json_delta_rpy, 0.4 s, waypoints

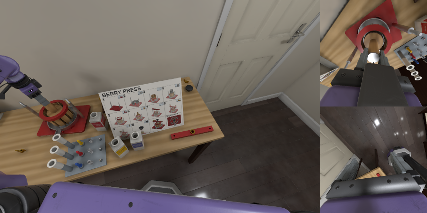R 450 -669 354, 0 0 -100, -100 6 0, 94. L 471 647 204, -1 0 -100, -49 -87 0, 33. Base. Head 6 54. Camera 123 7 727, 58 6 -81, 10 -100 0

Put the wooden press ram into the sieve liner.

{"right": {"position": {"x": -0.1, "y": -0.3, "z": -0.1}}, "left": {"position": {"x": 0.1, "y": -0.1, "z": -6.1}, "grip": 0.25}}
